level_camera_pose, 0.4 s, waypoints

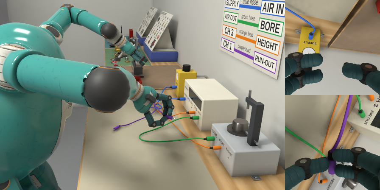R 92 407 917, 70 66 27, 43 -70 57, 5, tips 0 -13 130, 12 8 131, -12 10 132. L 7 340 1426, 66 68 32, -40 -4 91, 23, tips 0 20 129, 12 -20 131, -12 -19 130. Base. Camera 512, 1 34 94, 100 -2 0
R523602479570566527543430557005t500500500i500500500m500500500 L502585606566568532460496591023t500500500i500500500m500500500 B500500500

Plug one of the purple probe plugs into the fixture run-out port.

R523602479570566527543430557000t500514491i500491494m500488493 Lt500501500 B500445500
